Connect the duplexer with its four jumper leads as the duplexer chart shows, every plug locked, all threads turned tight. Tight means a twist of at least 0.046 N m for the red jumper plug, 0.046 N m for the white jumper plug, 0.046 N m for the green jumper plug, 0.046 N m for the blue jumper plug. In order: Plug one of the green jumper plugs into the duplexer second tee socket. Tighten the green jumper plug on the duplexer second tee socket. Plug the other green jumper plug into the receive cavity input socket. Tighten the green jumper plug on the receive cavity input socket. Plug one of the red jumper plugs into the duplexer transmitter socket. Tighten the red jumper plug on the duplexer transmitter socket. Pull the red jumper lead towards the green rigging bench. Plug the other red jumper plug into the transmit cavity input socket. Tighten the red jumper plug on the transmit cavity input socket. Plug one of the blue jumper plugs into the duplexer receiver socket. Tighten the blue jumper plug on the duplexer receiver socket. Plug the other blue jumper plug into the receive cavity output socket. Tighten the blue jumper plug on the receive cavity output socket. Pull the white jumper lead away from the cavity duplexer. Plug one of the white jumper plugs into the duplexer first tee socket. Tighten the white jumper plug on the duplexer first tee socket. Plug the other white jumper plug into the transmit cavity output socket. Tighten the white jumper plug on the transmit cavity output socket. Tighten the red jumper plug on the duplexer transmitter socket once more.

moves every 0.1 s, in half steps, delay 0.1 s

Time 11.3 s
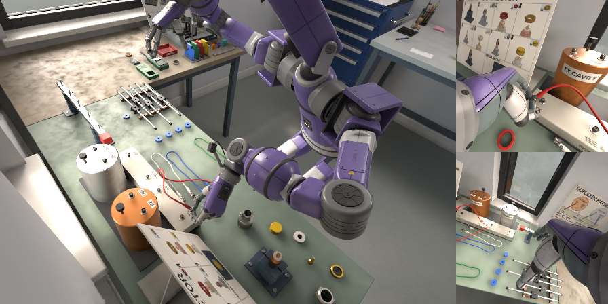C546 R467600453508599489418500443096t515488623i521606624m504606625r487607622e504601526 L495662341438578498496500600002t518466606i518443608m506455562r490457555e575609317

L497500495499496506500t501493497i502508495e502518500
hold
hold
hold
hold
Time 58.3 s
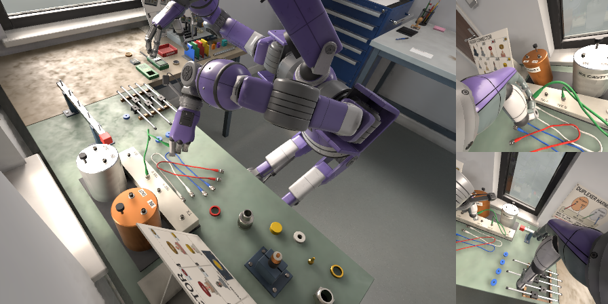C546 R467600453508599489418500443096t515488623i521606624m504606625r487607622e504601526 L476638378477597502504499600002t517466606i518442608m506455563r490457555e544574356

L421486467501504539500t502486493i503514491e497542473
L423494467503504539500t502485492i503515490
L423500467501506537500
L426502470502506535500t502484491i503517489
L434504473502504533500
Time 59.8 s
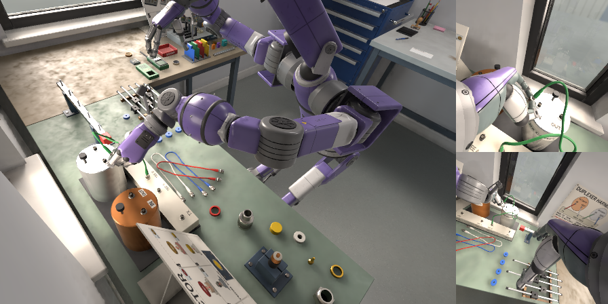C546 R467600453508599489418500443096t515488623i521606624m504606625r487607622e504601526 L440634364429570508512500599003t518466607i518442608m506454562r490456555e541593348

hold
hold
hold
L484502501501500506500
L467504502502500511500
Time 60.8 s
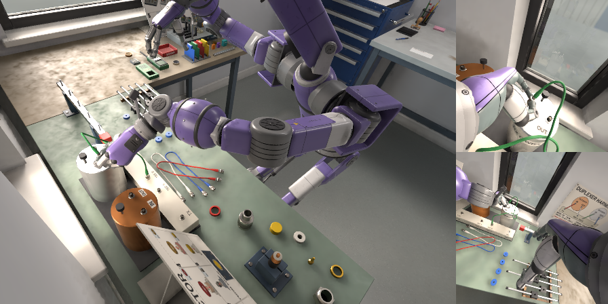C546 R467600453508599489418500443096t515488623i521606624m504606625r487607622e504601526 L430637365423563510513500599003t518466607i518442608m506455562r490456555e537598353

L500508500e501520496
L504506499e501512494
L508502499
L508500499
L508500499
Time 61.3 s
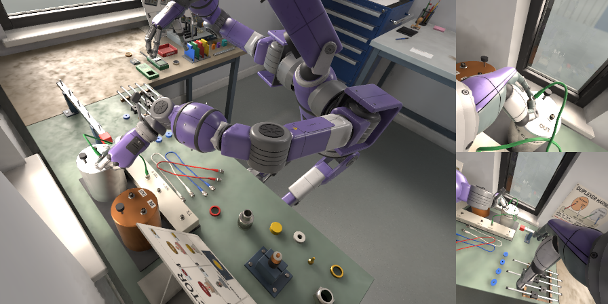C546 R467600453508599489418500443096t515488623i521606624m504606625r487607622e504601526 L431638364423563510513500599002t518466607i519442608m506455563r490456555e538601352

L508502499
L508502499
L506502499
L504500499t501491496i501509495
Lt501490494i501510493
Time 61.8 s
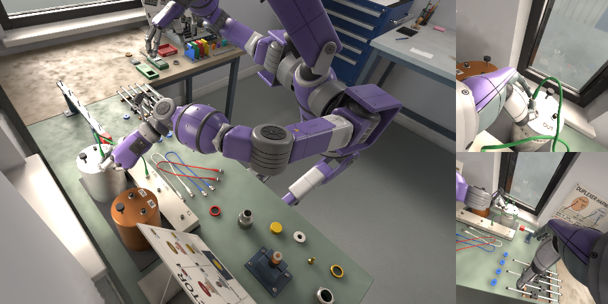C546 R467600453508599489418500443096t515488623i521606624m504606625r487607622e504601526 L433639364423563510513500599002t518466607i519442608m506455563r490456555e539601350

Lt501488493i502512492
Lt501486492i503513491
Lt501484491i503514491
Lt501483490i503515490
hold
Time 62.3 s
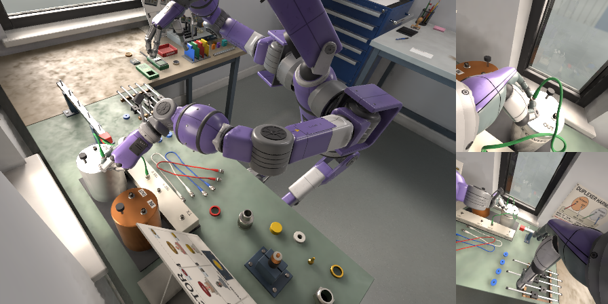C546 R467600453508599489418500443096t515488623i521606624m504606625r487607622e504601526 L433639364423563510513500599002t518466607i519443607m506455563r490456555e539601350

Lt502482489i503516490
Lt501484490i502514491
Lt502482489i503516490
Lt501483490i502514491
L502500500t501485491i502513492
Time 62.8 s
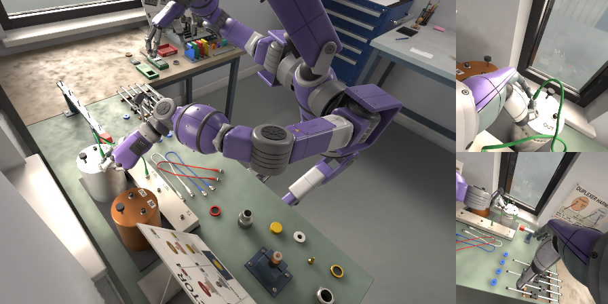C546 R467600453508599489418500443096t515488623i521606624m504606625r487607622e504601526 L433639364423563510513500599002t519466608i519443607m506455563r490456555e539601350

L502502500498500502500t501488493i502510494
L500504500t500493496i500506496m500499499e498514500
L500506500498500500500t500496498i499504498e498520500
L500508500t500497498i500503498m500500501r500501501e500514500
L500504500m500501503r500501502e500506500
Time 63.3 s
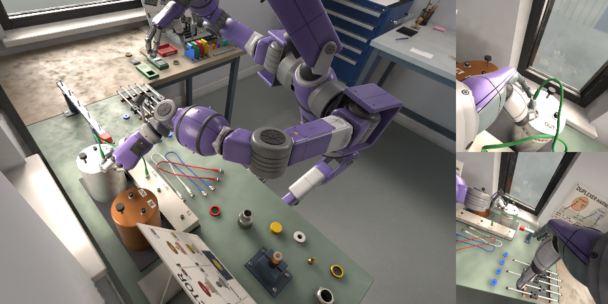C546 R467600453508599489418500443096t515488623i521606624m504606625r487607622e504600526 L433640364423563509513501599002t518466607i519443608m506454562r490456556e539604349

L500506500r500501503e500504500
Lm500501503r500501502e500502500
Lt500496498
Lm500500501
Lt499495498i500504498m500500499
Lt500495498i501505498r500500499
Lt500494498m500499498r500499498
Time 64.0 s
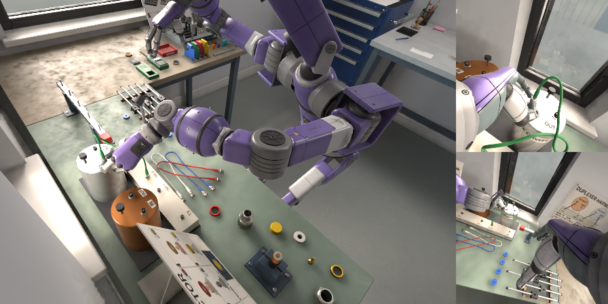C546 R467600453508599489418500443096t515488623i521606624m504606625r487607622e504600526 L433640364423563509513501599002t519466607i519443607m506456565r490458558e539604349

L498504502t500495498
L496504501t499496498i500504498
L491504502502502498500r500500501
L489504502t500497499m500501501
L489504502502502500500m500501502r500501502
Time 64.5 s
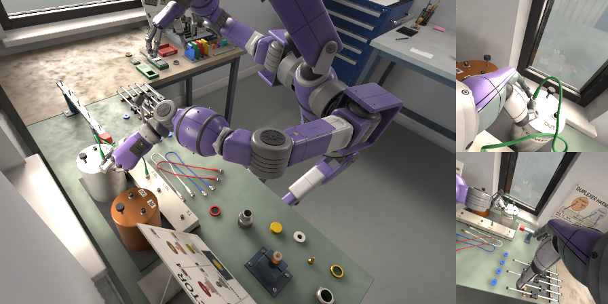C546 R467600453508599489418500443096t515488623i521606624m504606625r487607622e504600526 L433640364423563510513500599002t517466606i518442607m506455564r490457557e539604350

L491504502502502500500i501504499
Lm500500502
L491504502r500501501
hold
Lt501494498i501507497m500500501r500500502
Lt502488495i502512494r500500501
L491504502497514493500t503482491i503517490m500500499r500499499
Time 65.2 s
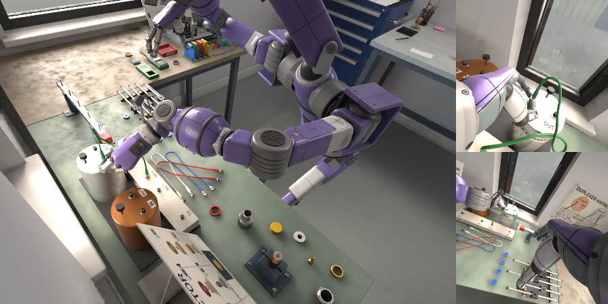C546 R467600453508599489418500443096t515488623i521606624m504606625r487607622e504600526 L433640364423563511514500599002t517466606i519442608m506456567r490458560e539605350

L492504501494540479500m500500497r500499497
L490504500490560466500
L490504500487568463500m500500497r500499498
L491506502482570466500m500499498r500499498
L493506503475570471500
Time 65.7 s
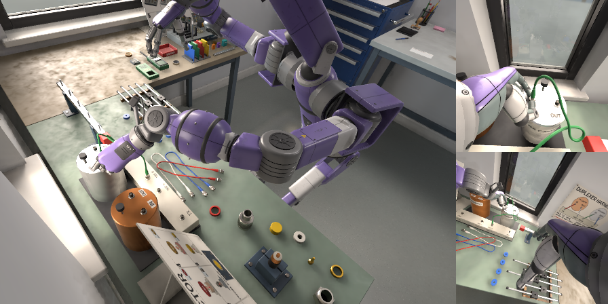C546 R467599453508599489418500443096t515488623i521606624m504606625r487607622e504600526 L433640364451581533556499583002t517466606i519442608m506456564r490457557e542602345

L493506505477568480500
L495506505488568490500
L495508505496556497500
L497508506500530500500
hold
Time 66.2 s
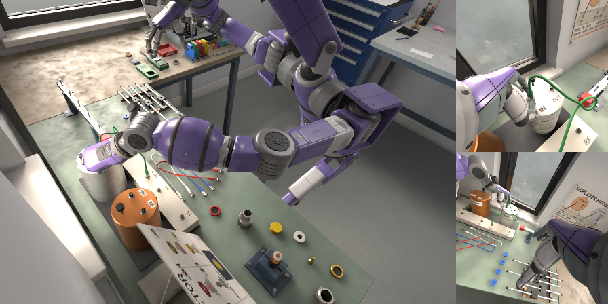C546 R467600453508599489418500443096t515488623i521606624m504606625r487607622e504600526 L433640364482590541592500540002t518466606i519442608m506455563r490457556e539604349

hold
hold
hold
L500500500500500500500
hold
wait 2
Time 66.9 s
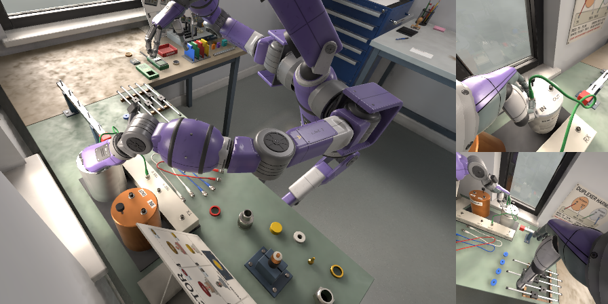C546 R467600453508599489418500443096t515488623i521606624m504606625r487607622e504600526 L433640364482589541592500540002t518466607i519442608m506455563r490457556e539604349

L500502502t502488494i502512493
L499504504t500497499i500503499
L499506506t500501500i499499500
L499506508t500502500i499498500
L499506506498500498500t501503501i500498500
Lt501504501i500498500
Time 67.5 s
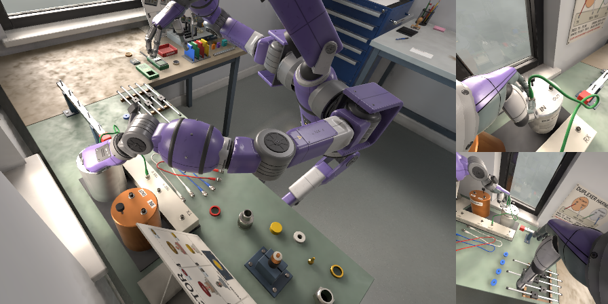C546 R467600453508599489418500443096t515488623i521606624m504606625r487607622e504600526 L433641365482589541592500540004t517467606i519441608m506455563r490457556e539604349

Lt500505500i499495499m500501503r500501502
Lt500502499m500501507r500501505
Lm500502507r500501505
Lt500499500m500501507r500501505
L500498500500492500500m500500505r500501505
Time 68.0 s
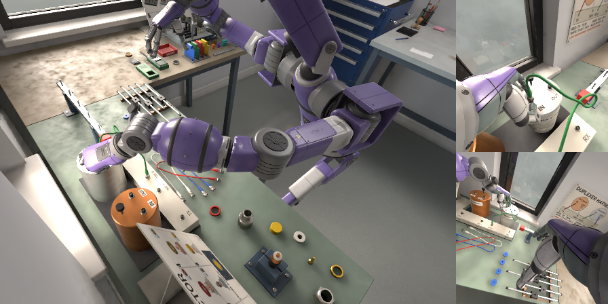C546 R467600453508599489418500443096t515488623i521606624m504606625r487607622e504600526 L433641365483590540592499540010t518471606i518435607m506456569r490458560e539604349

L500496500500466500500r500501504
L502494500500442500500r500501503
L504496503500432500500r500501502
L502500502500432500500
L501500504500430500500e474480550
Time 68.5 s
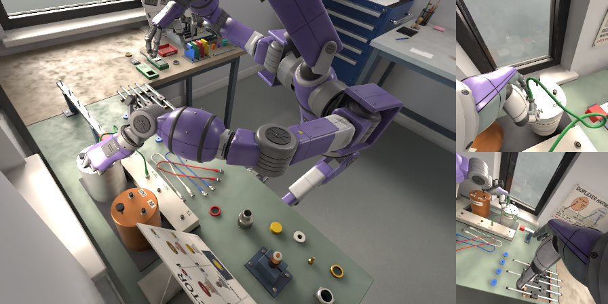C546 R467600453508599489418500443096t515488623i521606624m504606625r487607622e504600526 L433640365468590530567499574010t518471607i518435607m506456574r490460566e538599351

L502498502500430500500
L500498502498430500500
L499502504498438500500
L501502504500466500500
hold
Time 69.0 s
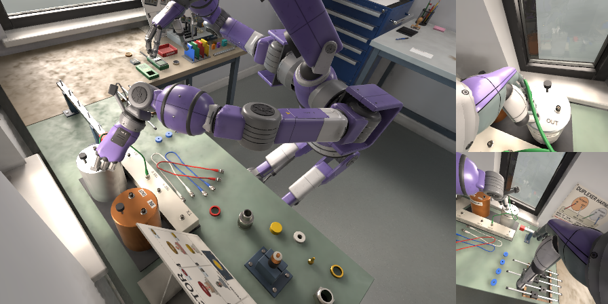C546 R467600453508599489418500443096t515488623i521606624m504606625r487607622e504600526 L433640365456590506514500599010t518471607i518435607m506456574r490460566e531599369

L502502498500498498500
hold
hold
Lt500496500i500503500
L500500500t500495500i500505500
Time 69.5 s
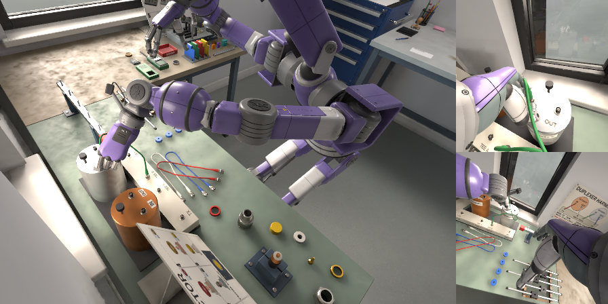C546 R467600453508599489418500443096t515488623i521606624m504606625r487607622e504600526 L433640365457590505512500599010t518471607i518435607m506456574r490460566e531599370

L500500502
Li500505500
Lt500503500i501505500
L500502500500504500500t500498497i501505497m500500499r500500499
L500502500500530500500t501491494i502510494m500500497r500500497
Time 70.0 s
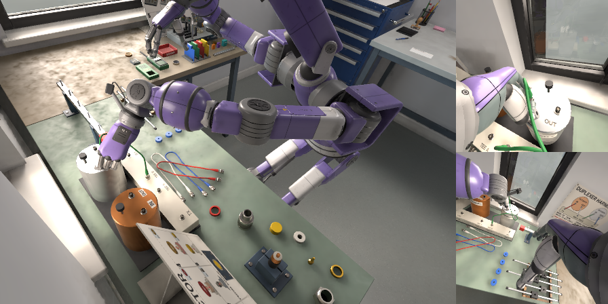C546 R467600453508599489418500443096t515488623i521606624m504606625r487607622e504600526 L433640364457590506512500599004t518468607i518441608m506456574r490460566e531599370

L498502500500556500500t502485492i503514491
L500500500500566500500m500500497r500500497
L498502500500570500500t501485493i503516491m500500497r500500497
L498502500502568500500m500500497
L498502502502570500500t500485492m500500497r500500497
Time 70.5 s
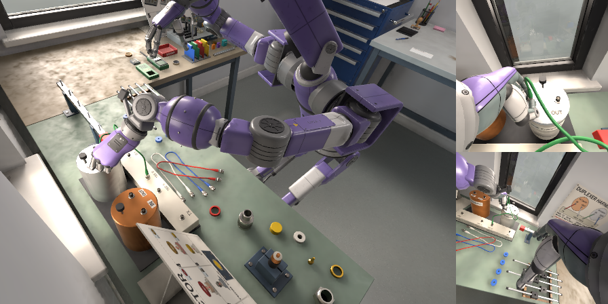C546 R467600453508599489418500443096t515488623i521606624m504606625r487607622e504600526 L433641365464590524556500583002t519465605i518441607m507456570r490460562e537600353

L496502501500570500500m500500497r500499497
L495502503500564500500
L497502504500540502500m500500497r500499497
L499502504500514502500
hold
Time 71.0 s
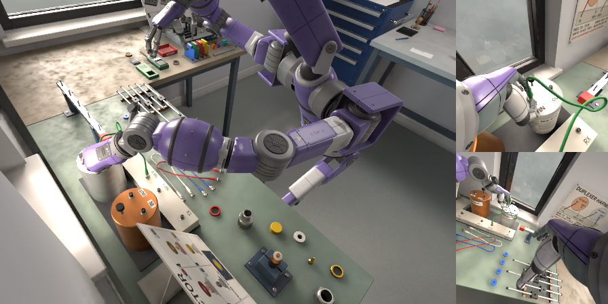C546 R467600453508599489418500443096t515488623i521606624m504606625r487607622e504600526 L433641365482590540591501541002t520466606i519441607m507456565r490459558e539605349

Lm500499498r500499499
L500500500500500500500
hold
hold
hold
Lt499487493i502514493r500499500
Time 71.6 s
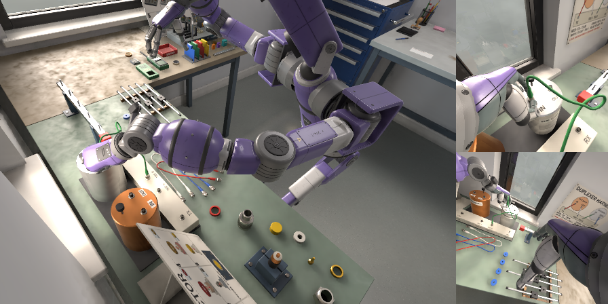C546 R467600453508599489418500443096t515488623i521606624m504606625r487607622e504600526 L433641365481590540592501540002t520466606i520442607m507455563r490458556e539606348

Lt499494497i500506497
Lt501500500i501500500r500501500
Lt500501500i501499500r500501500
Lt500502500i501498500
Lt500503501i500497500
Lt500505500i500495500m500500501
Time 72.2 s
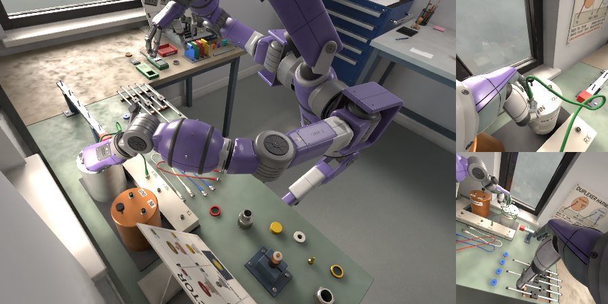C546 R467600453508599489418500443096t515488623i521606624m504606625r487607622e504600526 L433641365481590540592501540005t521468607i519440608m507455563r490458556e539606348

Lt498506501i499494500m500501505r500501505
Lt498503500m500502507r500502506
Lt498501499i499498500m500502508r500502506
Lt498499499i499499500m500500506r500501505
Li499500500m500499504r500500504
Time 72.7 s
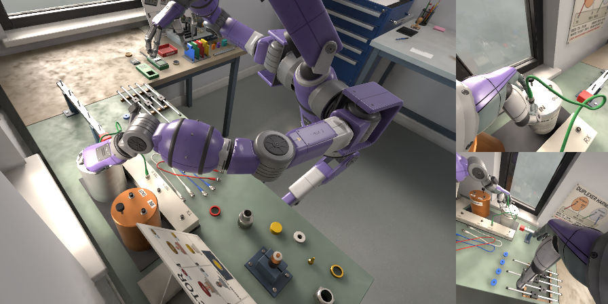C546 R467600453508599489418500443096t515488623i521606624m504606625r487607622e504600526 L433641365482590540592501540012t519473607i518434608m507457570r490460562e539606348

Lm500499503
hold
Lr500500501
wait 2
L503494492500500498500
L509486485
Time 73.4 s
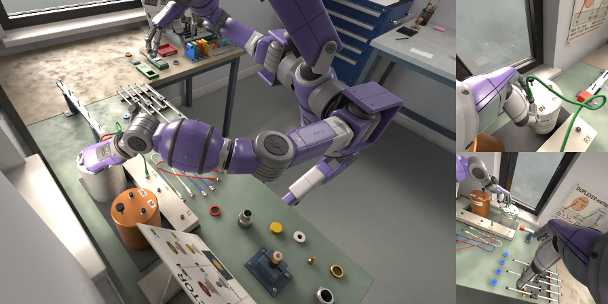C546 R467600453508599489418500443096t515488623i521606624m504606625r487607622e504600526 L433641365482590540592501540013t517473607i517433608m507456574r490460566e539606348

L513480476
L518478471498500500500
L536484472494492497500
L556496482489484494500
L571514501485476491500
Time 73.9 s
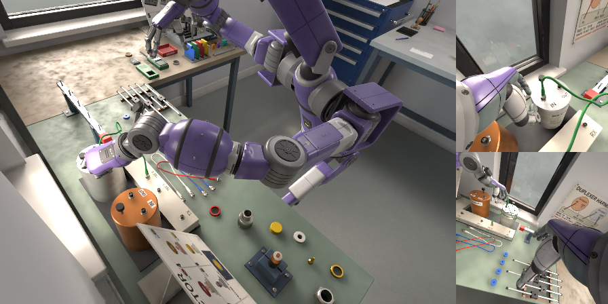C546 R467600453508599489418500443096t515488623i521606624m504606625r487607622e504600526 L440636358482591537590500544013t517473607i517433608m507456574r490460566e544603342

L578528519482470487500e535476464
L578534529481468484500e524474480
L576534530483470485500e509478494
L578536531483468483500
L576534528483468481500
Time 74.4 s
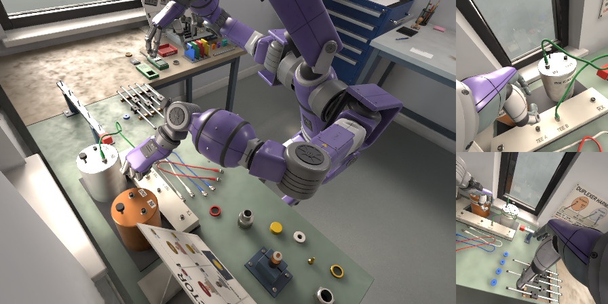C546 R467600453508599489418500443096t515488623i521606624m504606625r487607622e504600526 L461644362485598516574500567013t517473607i517433608m507456574r490460566e552598333

L576534530483470481500
L574534530486470479500
L576534530488468477500e477496524
L574534530488470477500e474500528
L572534530488470477500e474492532
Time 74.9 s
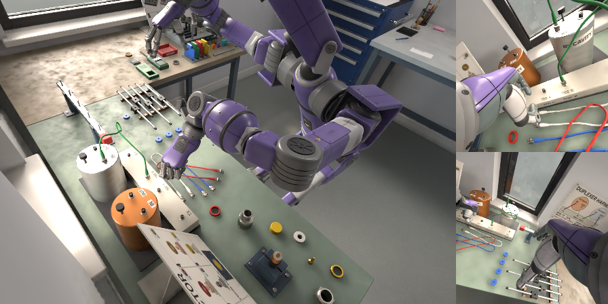C546 R467600453508599489418500443096t515488623i521606624m504606625r487607622e504600526 L485654370501600499549500587013t517473607i517433608m507456574r490460566e548596338

L572534530490470478500e473478538
L570532529492472478500e474464540
Re502500502 L572532530494470477500e476470542
L572532530495470475500e478478541
L570532529496470477500e479494535
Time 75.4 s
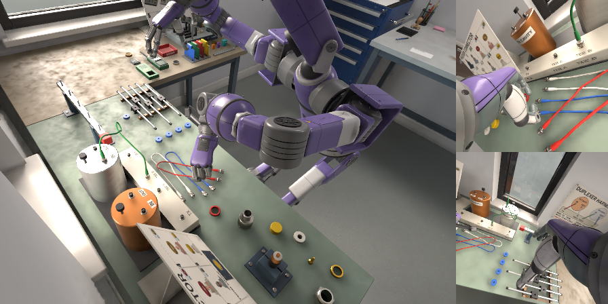C546 R467600453508599489418500443096t515488623i521606624m504606625r487607622e504600526 L505663377522597495523500597013t517473607i517434608m507456574r490460566e542590348

L570532529496470477500e482496531
L564528526498472477500e482504529
L553524522499478482500e489512516
L539518517501484486500
L523510510502490490500
